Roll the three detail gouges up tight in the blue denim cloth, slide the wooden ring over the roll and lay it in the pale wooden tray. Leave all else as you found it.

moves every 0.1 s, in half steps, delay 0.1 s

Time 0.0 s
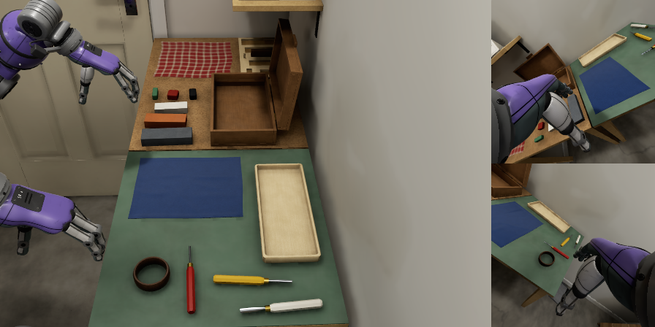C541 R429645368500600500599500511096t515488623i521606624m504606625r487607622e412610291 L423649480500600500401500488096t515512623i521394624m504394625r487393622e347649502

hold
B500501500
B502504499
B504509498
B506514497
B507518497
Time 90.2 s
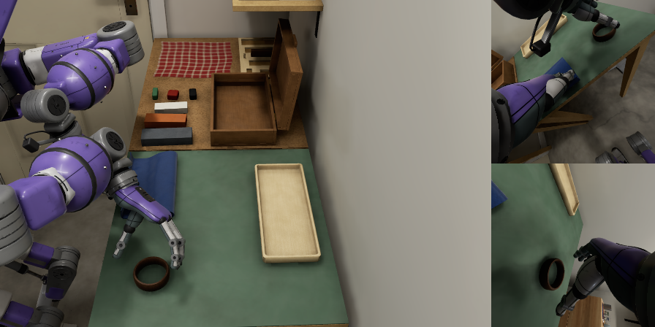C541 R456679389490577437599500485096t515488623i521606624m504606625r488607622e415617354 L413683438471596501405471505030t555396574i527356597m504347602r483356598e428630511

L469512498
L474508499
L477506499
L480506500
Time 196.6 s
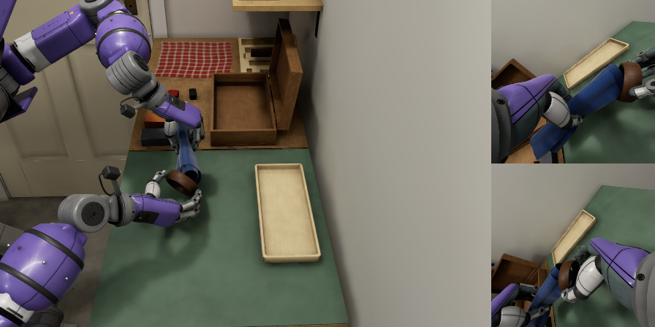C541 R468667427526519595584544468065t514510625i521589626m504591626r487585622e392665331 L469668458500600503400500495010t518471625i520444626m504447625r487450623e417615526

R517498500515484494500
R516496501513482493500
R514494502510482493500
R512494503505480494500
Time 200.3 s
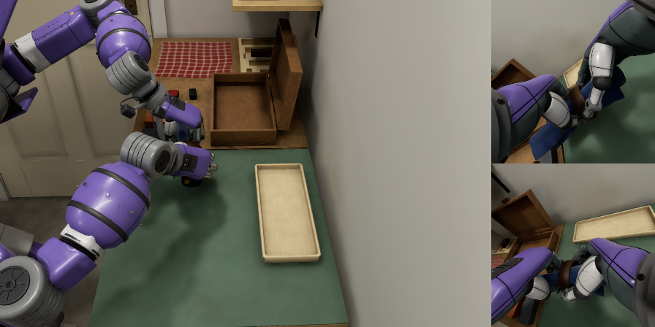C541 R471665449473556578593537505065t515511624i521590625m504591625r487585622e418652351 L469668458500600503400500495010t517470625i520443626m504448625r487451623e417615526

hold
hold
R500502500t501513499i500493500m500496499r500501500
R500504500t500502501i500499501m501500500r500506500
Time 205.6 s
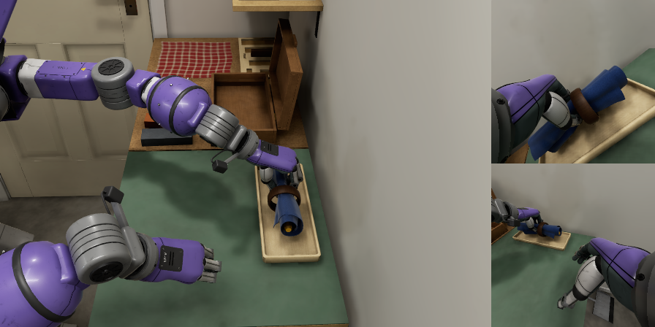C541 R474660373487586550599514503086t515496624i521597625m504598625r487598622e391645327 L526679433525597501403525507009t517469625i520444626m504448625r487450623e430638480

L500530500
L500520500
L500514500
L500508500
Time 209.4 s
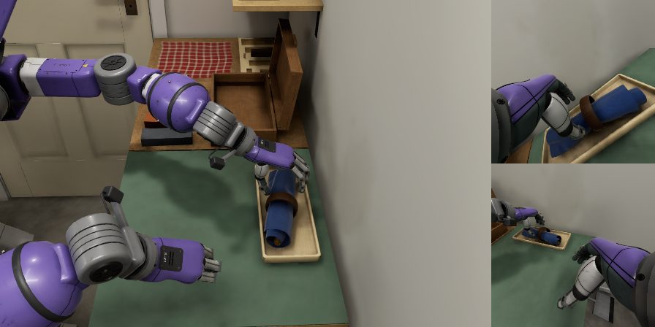C541 R474660373487586550599514503086t515496624i521597625m504598625r487598622e391645327 L524676435525597501403525507060t515491624i521415625m504416625r487416621e430638484

L442442525
L429446532
L433456526
L448468520
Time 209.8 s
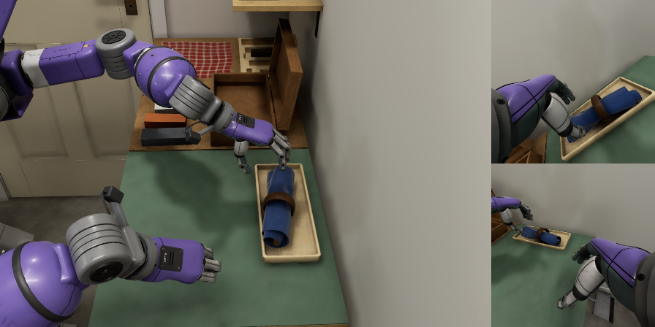C541 R474660373487586550599514503086t515496624i521597625m504598625r487598622e391645327 L511664440526597501404526507060t515491624i521415625m504416625r487416621e429630499

L468480513
L483492507
L494498502
hold
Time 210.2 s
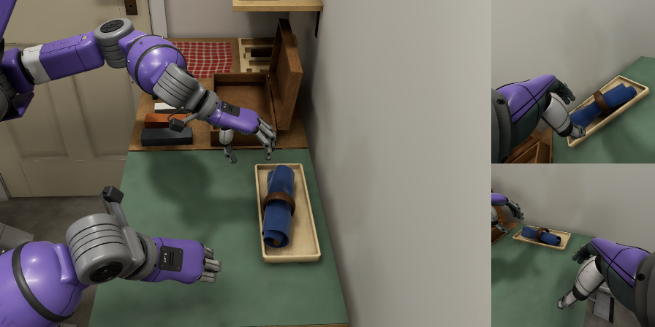C541 R474660373487586550599514503086t515496624i521597625m504598625r487598622e391645327 L505660442525597501403525507060t515491624i521415625m504416625r487416621e428627507

hold
L500500500
hold
hold
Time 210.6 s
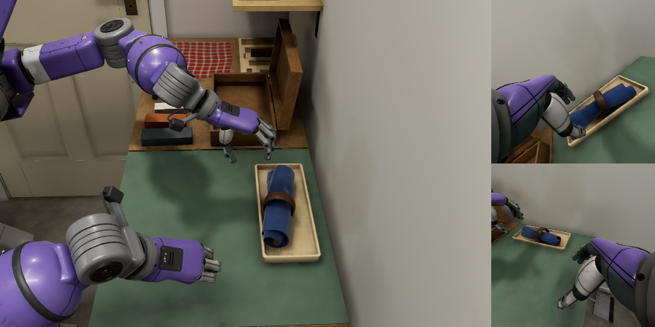C541 R474660373487586550599514503086t515496624i521597625m504598625r487598622e391645327 L505660442525597501403525507060t515491624i521415625m504416625r487416621e428627507

hold
hold
hold
hold
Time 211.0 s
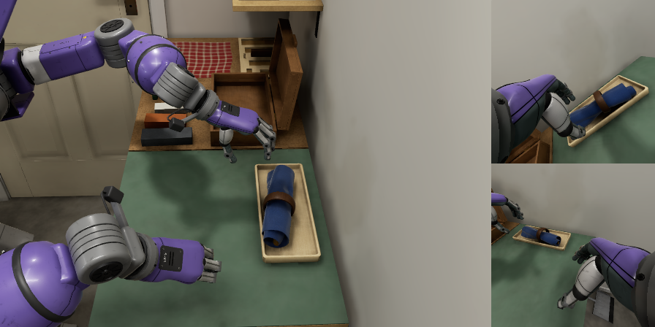C541 R474660373487586550599514503086t515496624i521597625m504598625r487598622e391645327 L505660442525597501403525507060t515491624i521415625m504416625r487416621e428627507

done
